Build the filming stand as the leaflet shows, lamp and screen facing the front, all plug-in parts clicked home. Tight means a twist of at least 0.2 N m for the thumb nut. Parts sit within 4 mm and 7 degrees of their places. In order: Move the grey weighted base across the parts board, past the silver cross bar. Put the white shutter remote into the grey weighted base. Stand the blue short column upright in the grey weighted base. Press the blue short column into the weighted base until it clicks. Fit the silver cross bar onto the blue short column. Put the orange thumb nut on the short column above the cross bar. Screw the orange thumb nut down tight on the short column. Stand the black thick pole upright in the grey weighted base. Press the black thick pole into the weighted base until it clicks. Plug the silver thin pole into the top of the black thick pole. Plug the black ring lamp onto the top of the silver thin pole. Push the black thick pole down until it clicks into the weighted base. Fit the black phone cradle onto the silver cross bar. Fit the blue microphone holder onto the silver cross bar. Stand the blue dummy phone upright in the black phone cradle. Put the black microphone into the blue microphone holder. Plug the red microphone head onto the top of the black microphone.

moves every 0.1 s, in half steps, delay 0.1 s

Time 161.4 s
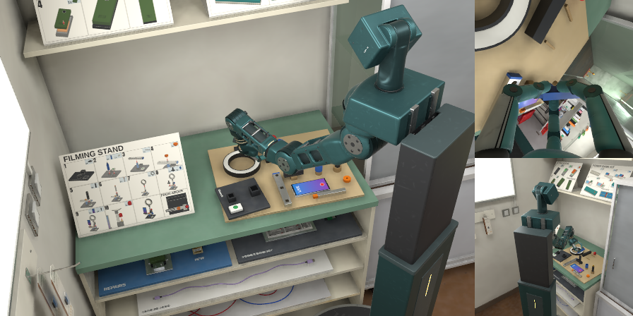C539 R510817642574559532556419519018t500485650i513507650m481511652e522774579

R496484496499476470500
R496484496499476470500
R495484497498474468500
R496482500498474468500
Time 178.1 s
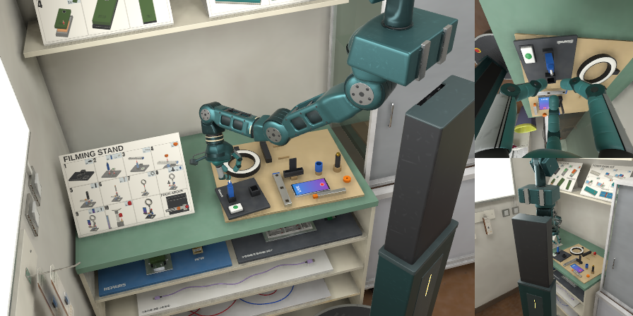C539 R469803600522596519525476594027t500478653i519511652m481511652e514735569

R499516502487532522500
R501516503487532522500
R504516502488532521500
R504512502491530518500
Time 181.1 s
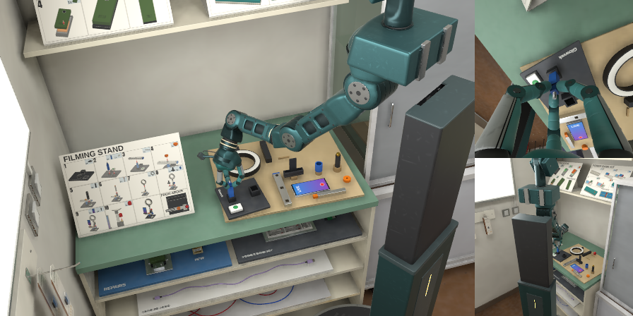C539 R468817600501600500564500577011t500487652i512507652m488507652e526743570

Rt500522487i474485480
R498500499t500516491i481489487m521488486
Rt500513493i483491489m519489488
Ri484491490
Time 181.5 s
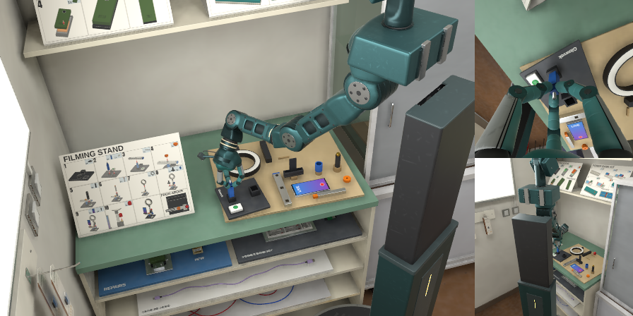C539 R468818600501600500564500577009t500488652i510506651m488507652e526743570

Ri484491490
hold
R500504500
R500508500t500513493i484492490
R500512500t500514493i483491490
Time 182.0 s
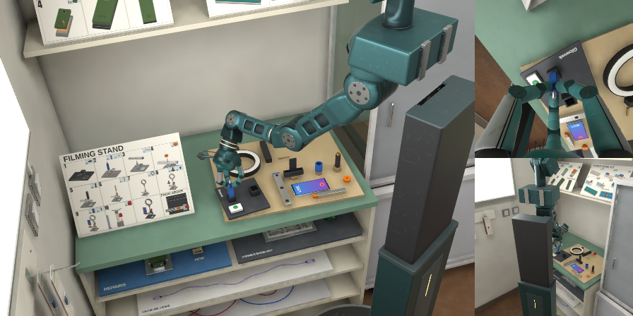C539 R468818600501600500564500577009t500488652i510506652m488507652e526743570

R500518500t500516492i481490488m522488486
R500524500t500518490i479489486m523487484
R501526498t500518489i478488485m524486483
R501528498i478487484m524486484
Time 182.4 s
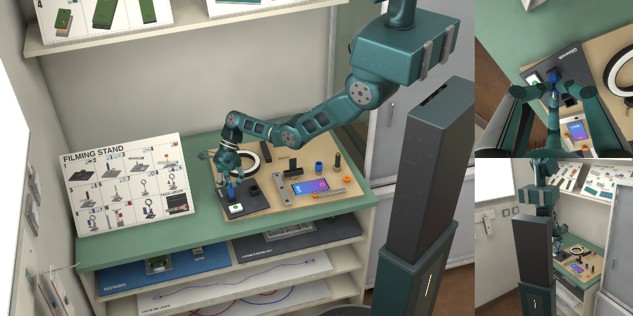C539 R468818600500600500564500577009t500488652i510506651m487507652e525742571

Rt500519489i477487483m525486483
R501528498t500521488i475486482m527484482
Rt500521487i474485480m528484480
R501528498500500500500
hold
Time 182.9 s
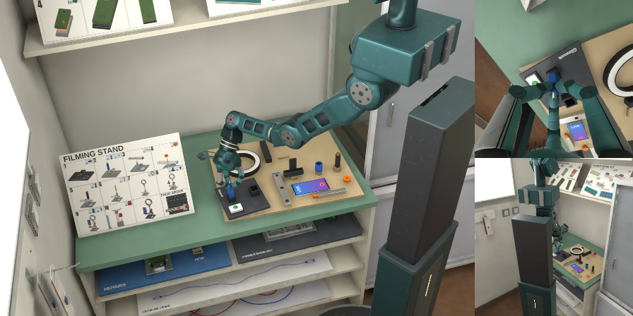C539 R468818600500600500564499576009t500488652i510506651m487507651e524742571

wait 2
R501526498
R501524498
R501518498
R501514498
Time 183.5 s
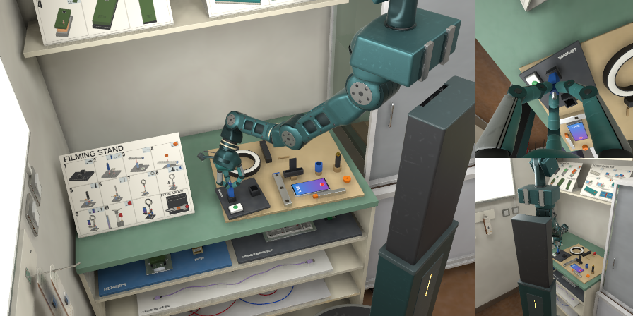C539 R468818600501600501565499576009t500488651i510506651m487507651e525742571

R501508498
R501502498
R501498498
R501494498
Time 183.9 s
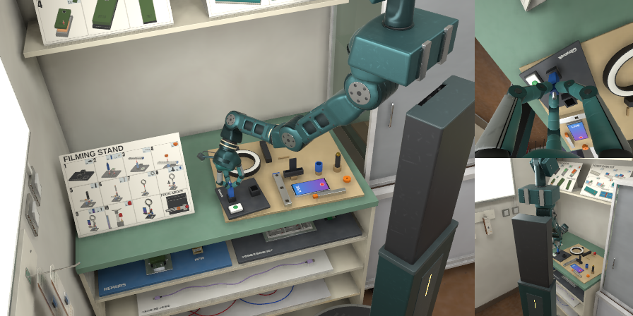C539 R468818600501600501565499576009t500488651i510506651m487507652e526743570

R501492498
R501490498
hold
hold
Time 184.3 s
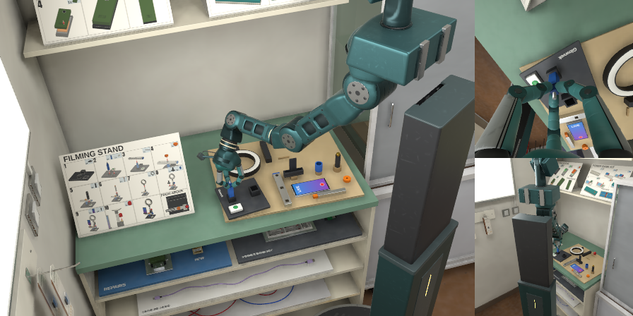C539 R468818600501600500564499576009t500488652i510506651m487507652e526744570

Rt500516491i480489486m521488486
Rt500506497i493496496m508496496
Rt500499500i501500500m499500500
Rt500499500m499501500
R500494500t500499500i501501500m498501500
Rt500498499i501501499m498501499
Rt500494500i505503500m496503500
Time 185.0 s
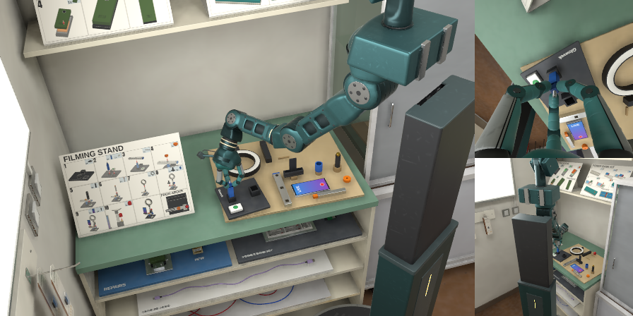C539 R468817600500600501564499577014t500486652i513507652m486508653e526744570

Rt500494500i506503500
Rt500495501
hold
hold
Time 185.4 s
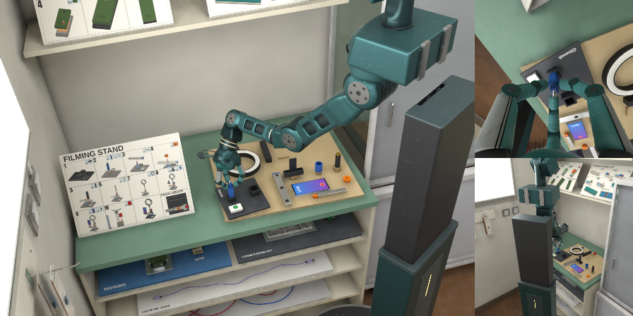C539 R468817600500600500564499577024t500480652i518510652m482511652e526744570

R501502498
hold
R500498500
R502490501
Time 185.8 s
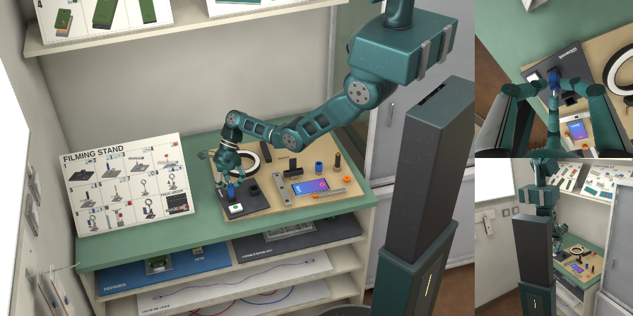C539 R468817600500600500564499577026t500479653i519511652m481511653e526744570

R504478500
R512468499501498503500t500497500i502501500m498501500
R530472497504494504500t500491500i507504500m493504500
R554484495507492508500t500488500i510506500m490506500
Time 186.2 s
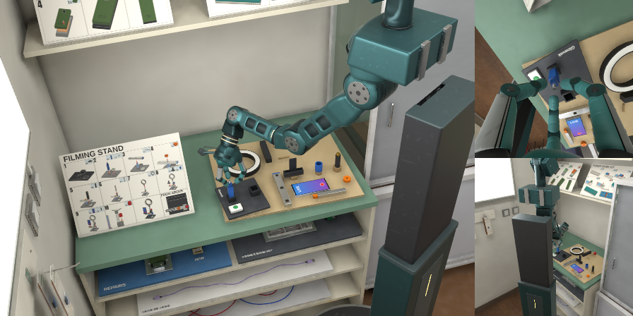C539 R470812600499600501564500577029t500477653i520511652m481511653e528746569

R576506500511486510500
R589526510515482514500
R590542525516480512500
R586550534513478509500
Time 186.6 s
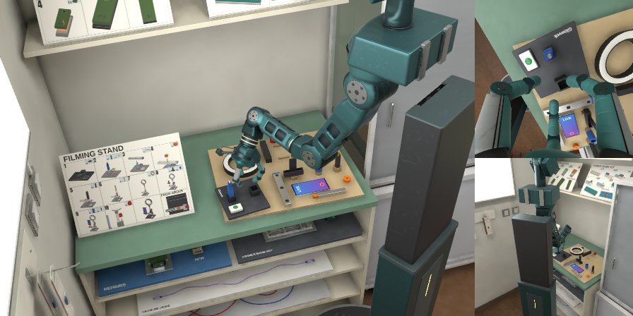C539 R485814601490599509555498583050t500466653i529516652m471516653e541755561

R584552537504476500500
R584552537496476489500
R581546535488478483500
R573538529485482481500
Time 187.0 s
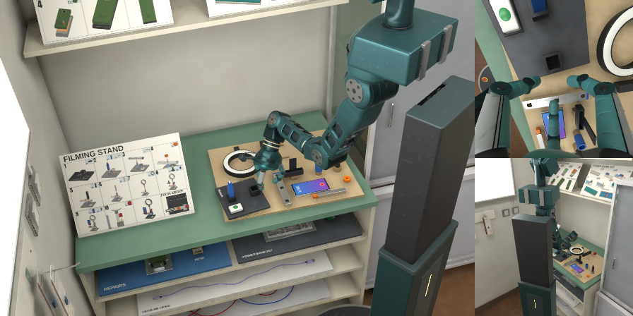C539 R502825609490599509541496591050t500466653i529517652m471517653e548757562

R556526519487486482500
R537514511491490487500
R518506504
hold
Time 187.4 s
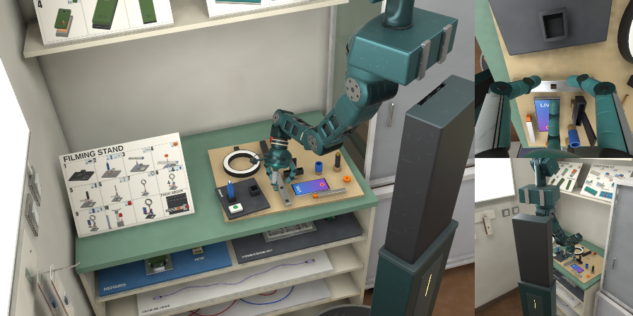C539 R513830613499600500532500595050t500466653i529517652m471517653e547751573

hold
hold
hold
R500506500
R500514500
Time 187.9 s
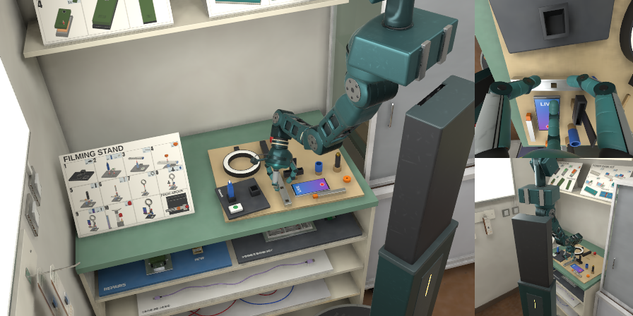C539 R513830612500600500532500595050t500466653i529517652m471517653e547751573

R501524498
R501530498
R500530500
R499524502
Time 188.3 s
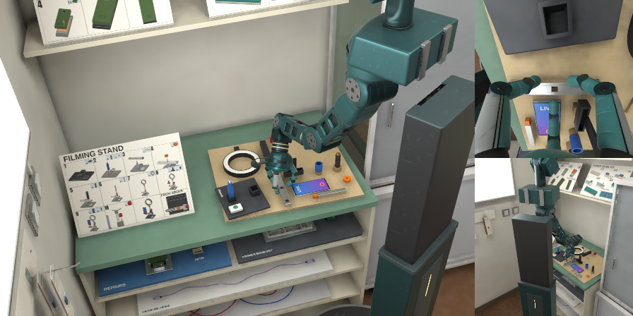C539 R513834612500600500532500595050t500466653i529517652m471517653e546750575

R500518500
R500510500
hold
R500502500
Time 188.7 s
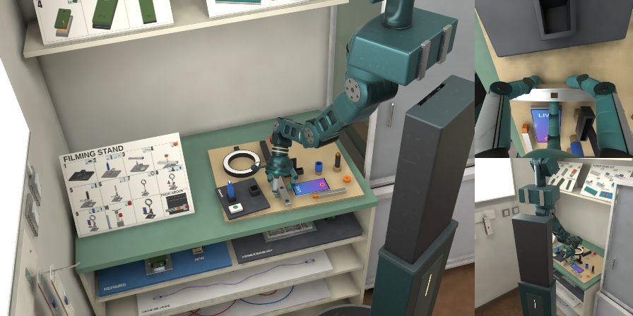C539 R513838612500600500532500595050t500466653i529517652m471517653e544748578

R500502500498500499500t500503500i498499500m503499500
Rt500505500i496498500m504498500
Rt500505500
Rt500505500i496498500m505497500
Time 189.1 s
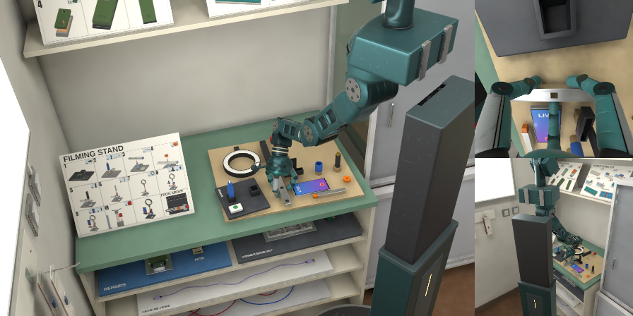C539 R513838612500600499532500595047t500469653i528516652m472516653e544746579

Rt500504500i496498500
Rt500503499i497498499m504498499
Rt500507497i491495496m510494496
Rt500511495i486492494m516491493
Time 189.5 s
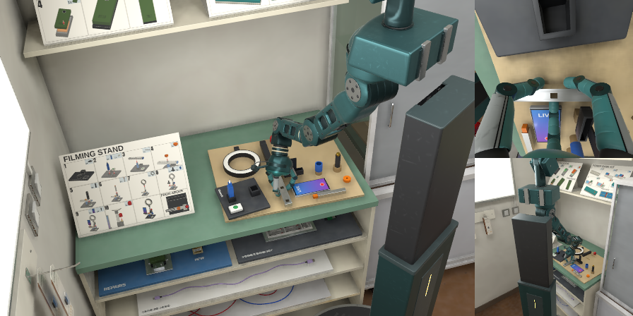C539 R513838612500600500532500595039t500474653i524514652m475515653e544746579

Ri487493494m516491492
Rt500510497i489494496m518489492
Ri490494496m517490493
Rt500508497
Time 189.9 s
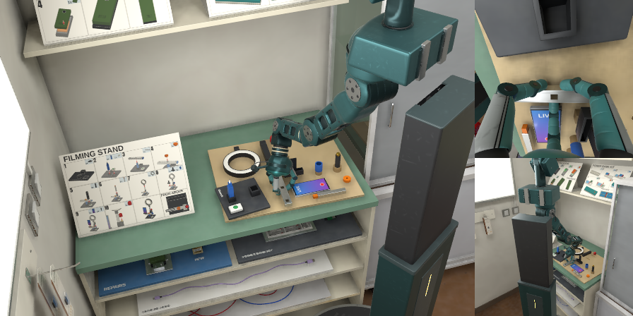C539 R513838612500600499532500595031t500479650i518510650m475514652e544746579

Rt500506497i492495496m516491494
Rt500504498i494497497m514492495
Rt500500499i498499499m510494496
Rt500493501i506503501m502499499
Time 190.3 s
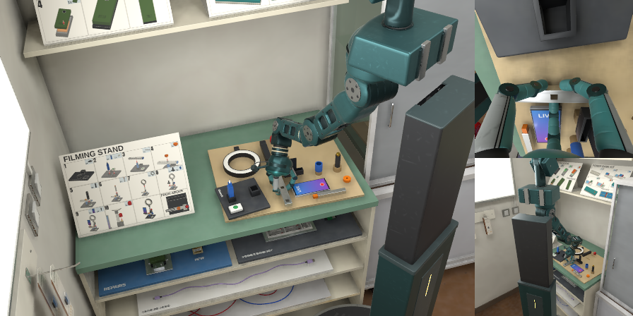C539 R513838612500600499532500595030t500479650i517510650m475515652e544746579

Rt500488502i511506502m497502500
Rt500488502i511507502m496502500
Rt500491502i509505502m496502501
Rt500497501i504502501m496502501
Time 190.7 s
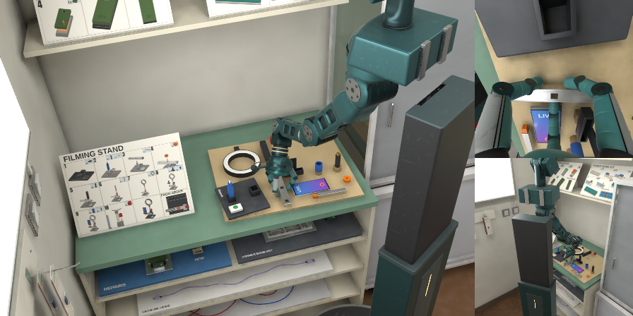C539 R513838612500600499532500595045t500468652i526515652m473515652e544746579

hold
Rt500501500i502501501
Rt500501499m498501500
Rm498501500
R500498500
R500494500
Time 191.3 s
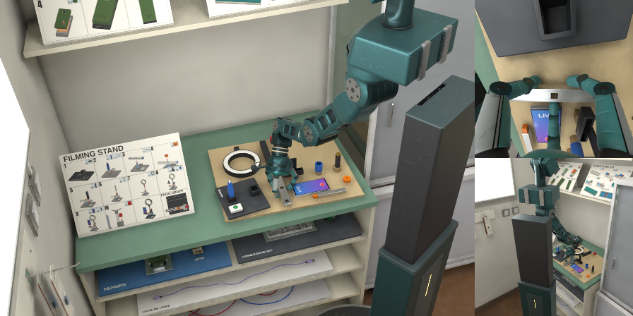C539 R513838612500600499532501595051t500467652i529517652m470517652e544747579

R500486500m501500500
R500476500i499500499
R501470498
R500466500
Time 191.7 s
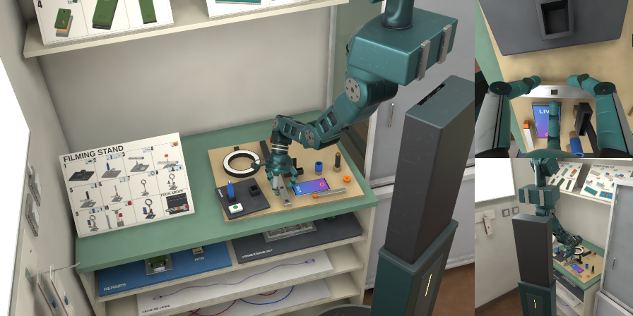C539 R513835612500600499532501595052t500467652i530517653m470517652e545749576

R500472500
R499482502
R500492500
hold
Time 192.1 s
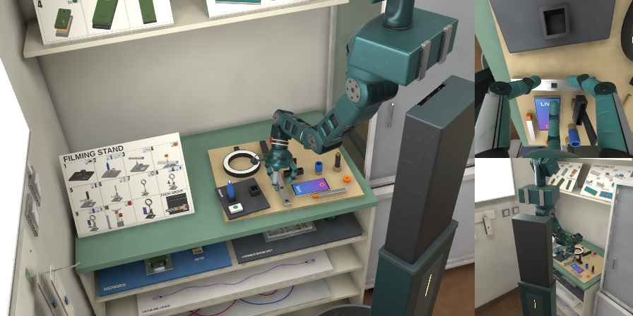C539 R513830612500600500532500595051t500467652i529517652m470517652e546751573

hold
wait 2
R500508500
R500516500502500501500
R500524500
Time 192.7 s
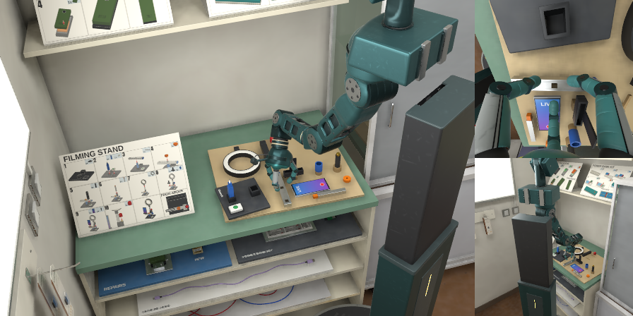C539 R513830612500600499532501595051t500467652i529517652m470517652e546751574

R500530500
R499530502
R499526502
R500518500
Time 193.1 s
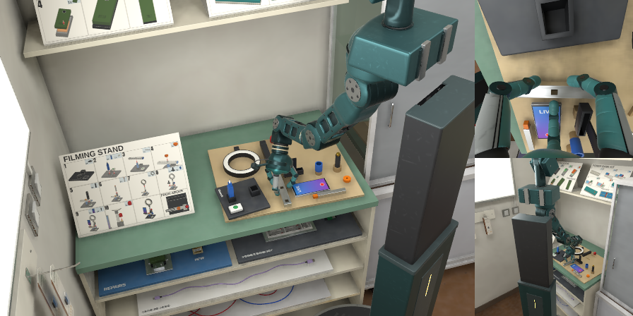C539 R513836612500600500532500595051t500467652i529517652m470517652e545749576

R500510500
hold
hold
Rm501500500
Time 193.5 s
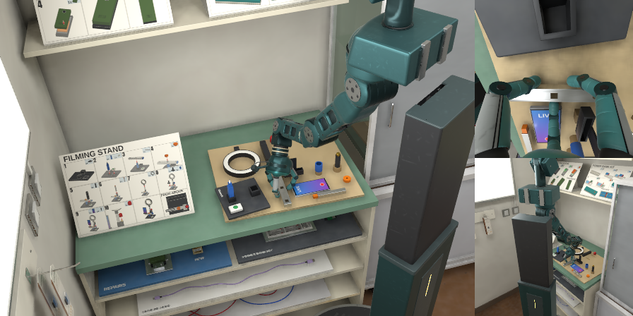C539 R513838612500600500532500595051t500467652i529517652m470517652e544747578

Rt500504500i496498500m504498500
hold
Rt500504500m504498500
Rt500504500i496498500m504498500
Rt500504500m504498500
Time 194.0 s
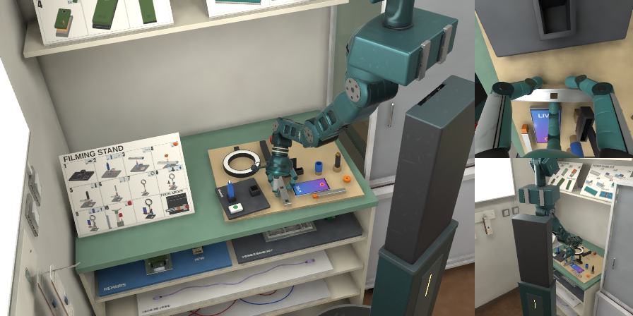C539 R513838612500600500532500595043t500470652i526515652m474515652e544747578

Rt500502500i497498499m504498499
Rt500506498i492495497m510494496
Rt500510496i486492494m515491493
Rt500511496i487492494m516491493
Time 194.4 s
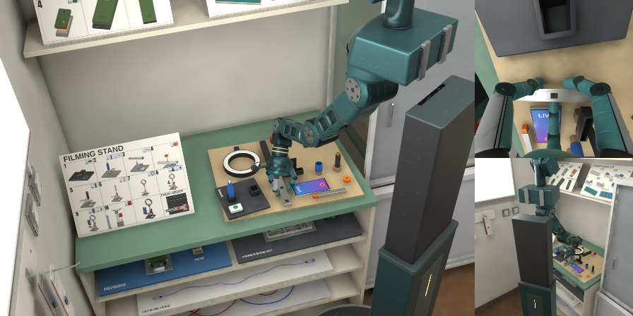C539 R513838612500600500532500595037t500473652i522513651m475514652e544747578

Rt500509496
R500500500
Rt500506497
hold
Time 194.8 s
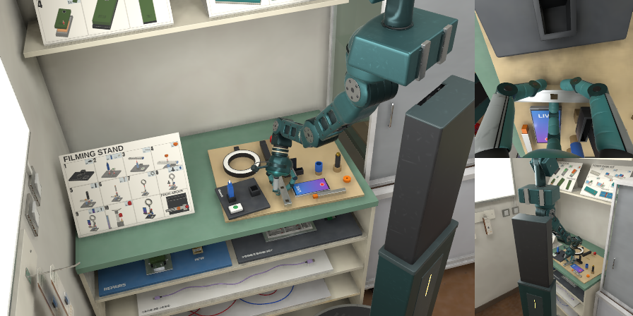C539 R513838612500600500532500595031t500478650i518511650m475514652e544747578

R500498500
R500492500
R497482501502496501500
R495474502502492501500
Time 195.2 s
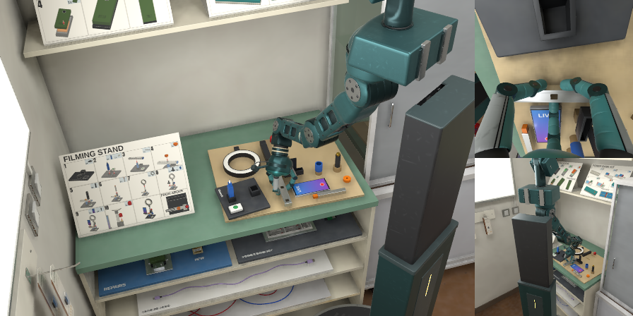C539 R513838612500600500532500595031t500478650i518510650m475514652e545748577

R487472505504482500500
R478474509506474501500
R471478513506466501500
R471480514505462503500
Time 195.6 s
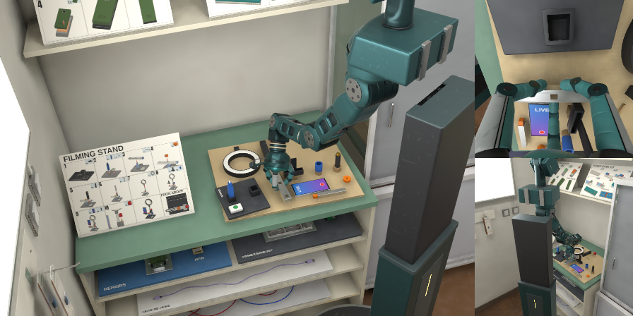C539 R511833613499600503521497598031t500478650i518510650m475514652e544749575

R470482512506460501500
R471482510506460501500
R471482508506460501500
R471482508507460504500
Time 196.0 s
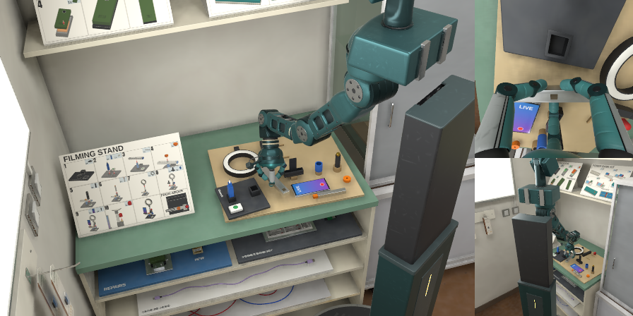C539 R504829616497600507494493600031t500478650i518510650m475514652e538745578

R472486506508460502500
R472486506508460502500
R473486505506462501500
R473486505506462501500
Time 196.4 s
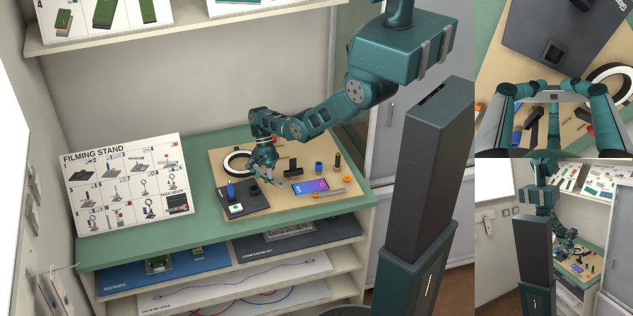C539 R498826618492599510466488593031t500478650i518510650m475514652e533742579

R473484505506460501500
R474486503504460500500
R474486503504460500500
R472484502506460501500
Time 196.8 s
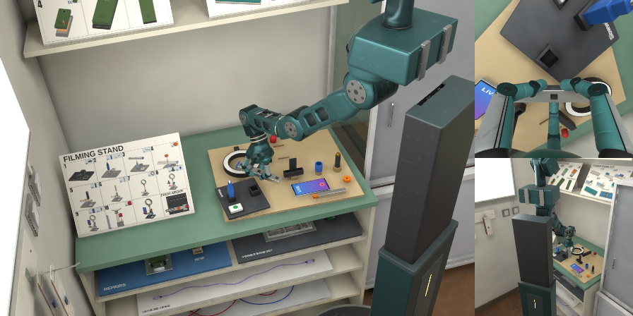C539 R493823618489599511441484580031t500478650i518510650m475514652e529739578

R473484500504460500500
R471482499505460498500
R470480498505460498500
R469480496504460500500
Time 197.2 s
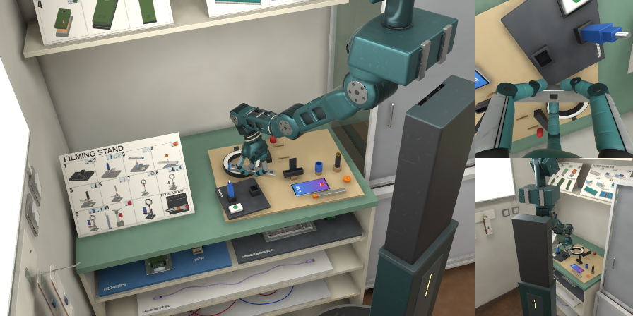C539 R487820619485598511421482559031t500478650i518510650m475514652e524737578

R469478496503460499500
R469476496503460499500
R468474493503460499500
R470474489503460499500
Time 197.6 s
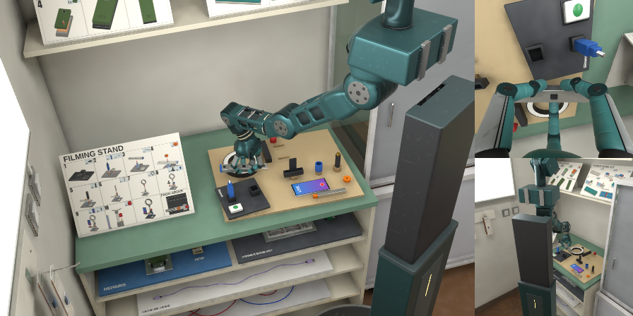C539 R481815618483598508408481534031t500478650i518510650m475514652e520735576

R470474489504460500500
R473476487503460499500
R476478486503460499500
R478478485503460499500
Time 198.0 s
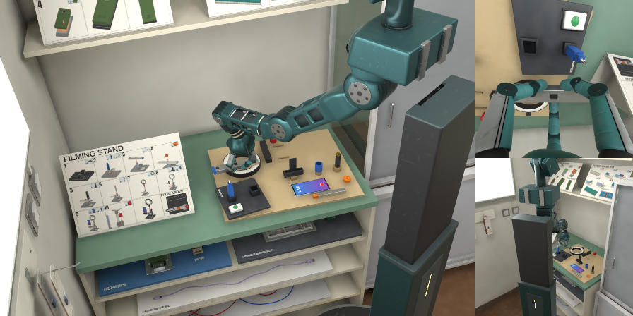C539 R475810615481598505402481506031t500478650i518510650m475514652e518736572

R484480483504460497500
R487480482504460497500
R489482481502460496500
R492484480502460496500
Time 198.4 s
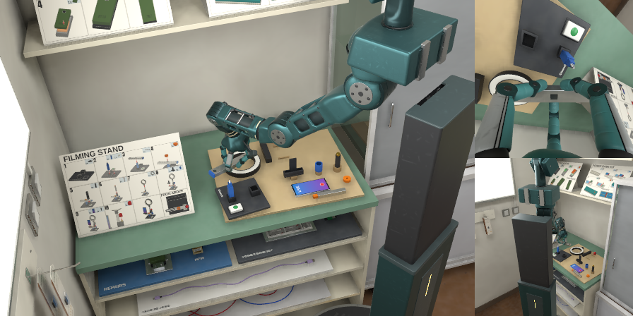C539 R471806612482598502404483477031t500478650i518510650m475514652e517738568

R496488480502460496500
R500492482504460497500
R502492483504460497500
R504494484503462495500
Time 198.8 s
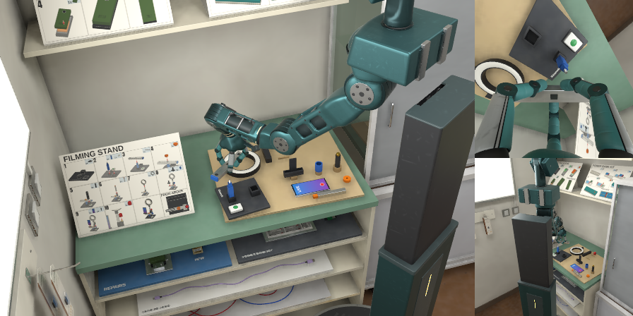C539 R470803608484599498414486450031t500478650i518510650m475514652e519742564

R504496484503462495500
R503498486504460496500
R504502487505460494500
R504504488504460493500
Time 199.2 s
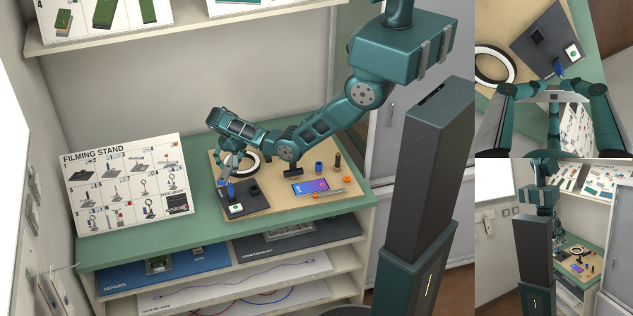C539 R471803605489599497431490428031t500478650i518510650m475514652e521746560

R501506489504460493500
R498506490504460496500
R497508492504462496500
R495510493505462494500
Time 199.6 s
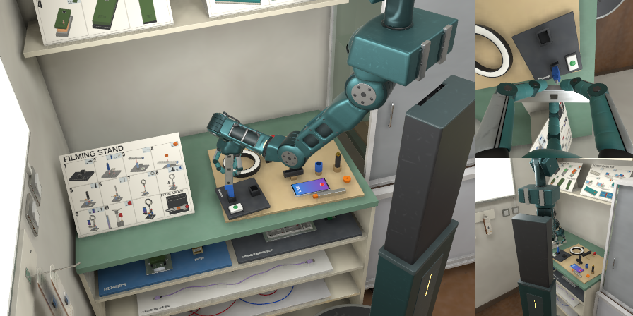C539 R471804602494600497454495411031t500478650i518510650m475514652e524748556

R494510495505466494500
R496514496503472495500
R497514496502480496500
R499512497
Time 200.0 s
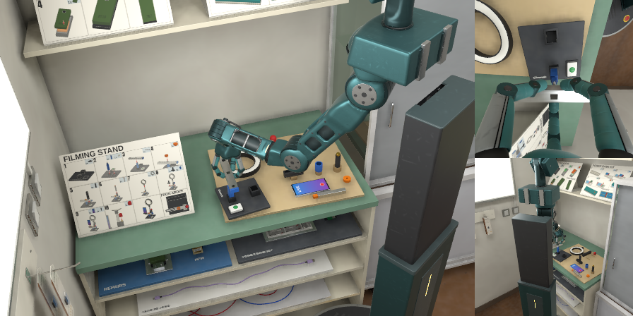C539 R470806601499600499476499403031t500478650i518510650m475514652e525750554

R498506499502496501500
R500502500
hold
hold
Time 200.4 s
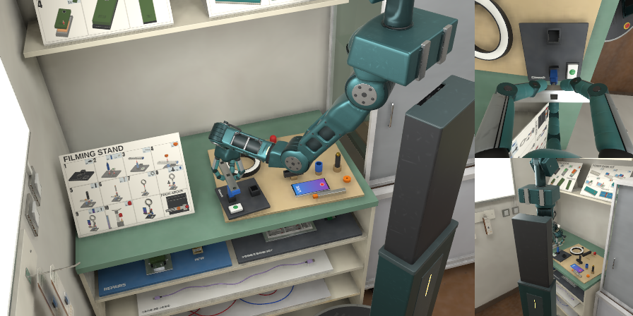C539 R470808601500600500481500402031t500478650i518510650m475514652e525750553

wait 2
R502502501496500503500
R501504503496498504500
R503508504495498506500
R504512504496498507500
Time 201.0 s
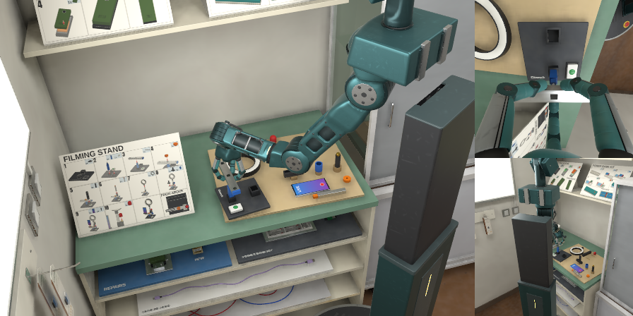C539 R470809601498600498482498402031t500478650i518510650m475514652e526751554

R504516502
R502516501
R500512500
R500508500
